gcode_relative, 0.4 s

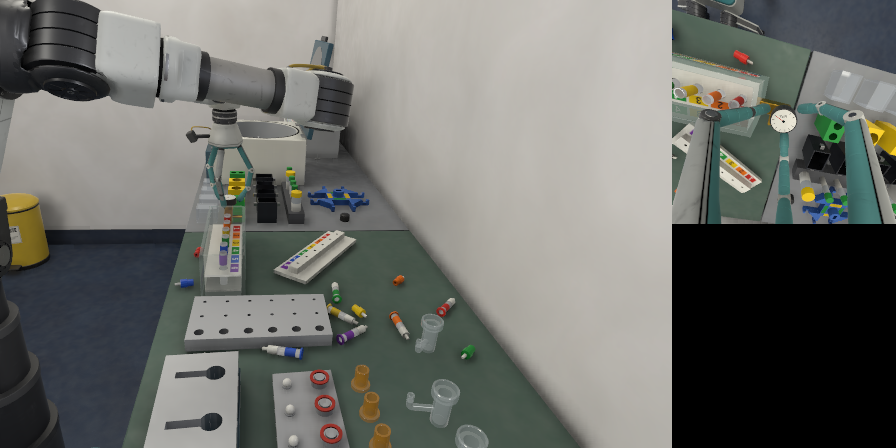R 460 -374 112, 1 -1 -100, 97 -25 1, 48, tips 0 -31 200, 26 15 199, -26 16 199. Base. Camera -654 -456 541, 90 -17 -40, -16 -98 8

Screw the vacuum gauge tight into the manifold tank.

G91 G1 X-0.2 Y-1.2 Z-0.5 A0.1 B-0.1 C50.2 S48.3
